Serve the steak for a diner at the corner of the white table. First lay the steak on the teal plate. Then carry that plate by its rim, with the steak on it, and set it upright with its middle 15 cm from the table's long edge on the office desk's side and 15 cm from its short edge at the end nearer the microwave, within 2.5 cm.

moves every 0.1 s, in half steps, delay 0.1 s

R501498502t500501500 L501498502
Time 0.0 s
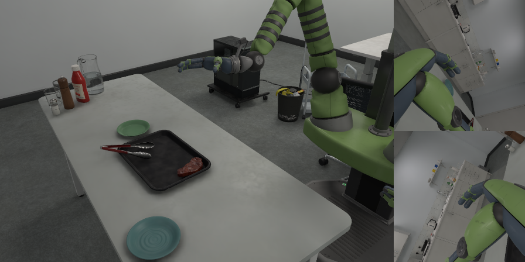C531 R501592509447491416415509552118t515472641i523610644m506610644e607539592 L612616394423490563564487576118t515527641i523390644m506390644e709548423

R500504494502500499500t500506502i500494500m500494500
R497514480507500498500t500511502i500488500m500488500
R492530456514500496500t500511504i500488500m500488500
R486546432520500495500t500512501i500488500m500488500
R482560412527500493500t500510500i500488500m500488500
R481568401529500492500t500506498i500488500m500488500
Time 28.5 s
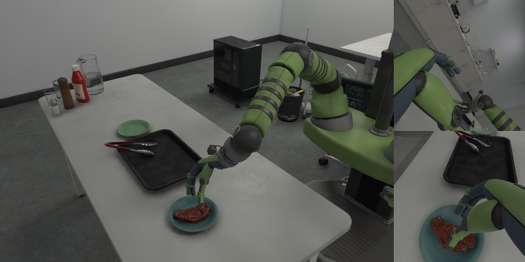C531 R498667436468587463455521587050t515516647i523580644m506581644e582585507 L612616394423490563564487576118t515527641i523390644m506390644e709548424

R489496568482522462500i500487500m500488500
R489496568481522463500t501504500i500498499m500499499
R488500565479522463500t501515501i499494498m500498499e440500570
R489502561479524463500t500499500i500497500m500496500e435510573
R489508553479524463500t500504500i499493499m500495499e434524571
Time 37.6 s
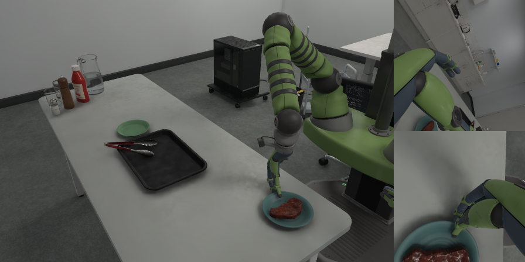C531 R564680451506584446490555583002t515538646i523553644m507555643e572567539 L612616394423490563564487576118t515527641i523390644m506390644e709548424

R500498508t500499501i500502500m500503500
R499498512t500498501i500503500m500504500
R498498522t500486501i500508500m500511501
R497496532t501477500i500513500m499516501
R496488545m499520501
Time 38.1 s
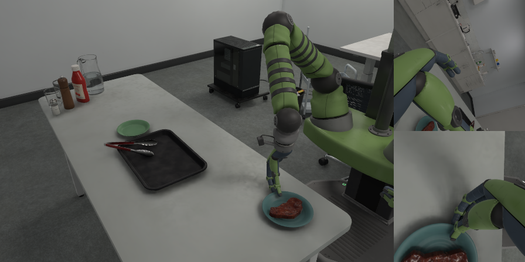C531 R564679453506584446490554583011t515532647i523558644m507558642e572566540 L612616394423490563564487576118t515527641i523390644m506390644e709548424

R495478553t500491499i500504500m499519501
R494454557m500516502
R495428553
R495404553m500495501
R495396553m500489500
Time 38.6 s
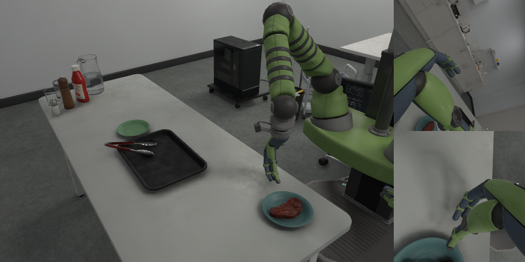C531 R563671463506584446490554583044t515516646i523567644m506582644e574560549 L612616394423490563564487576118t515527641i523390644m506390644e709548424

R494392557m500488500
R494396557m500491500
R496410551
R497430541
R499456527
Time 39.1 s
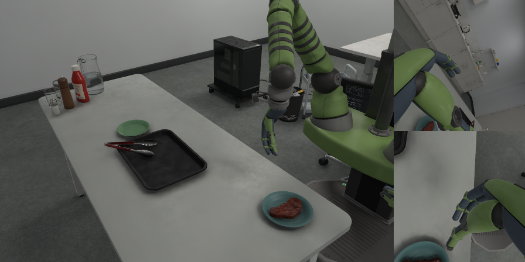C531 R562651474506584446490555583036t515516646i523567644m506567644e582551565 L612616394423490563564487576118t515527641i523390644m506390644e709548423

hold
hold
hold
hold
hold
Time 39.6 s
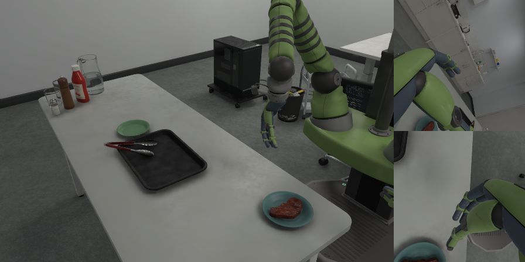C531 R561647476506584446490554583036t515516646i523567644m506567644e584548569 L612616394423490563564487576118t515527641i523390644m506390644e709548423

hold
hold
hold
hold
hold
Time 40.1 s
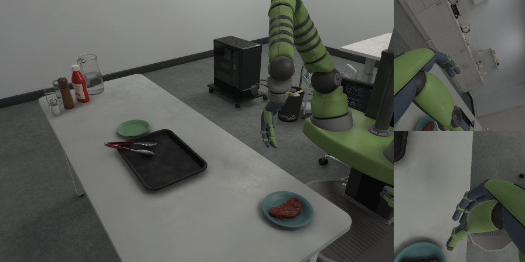C531 R561647476506584446490554583036t515516646i523567644m506567644e584548569 L612616394423490563564487576118t515527641i523390644m506390644e709548423

done
